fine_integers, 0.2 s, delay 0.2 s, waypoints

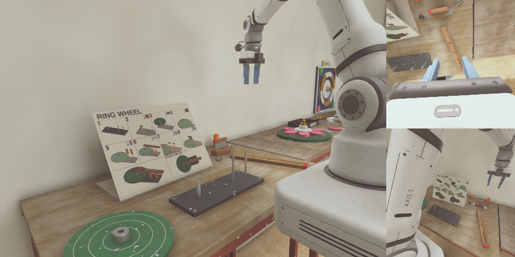R 581 -215 347, 3 0 -100, 2 -100 0, 52. Base. Camera -136 612 370, 80 -57 -20, -59 -81 -3
58116,-21522,34666,-31381,-390,-504,5178,0,0,0

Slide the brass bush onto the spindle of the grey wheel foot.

69070,-18359,33666,-31417,-1,2,5178,7,5,-6
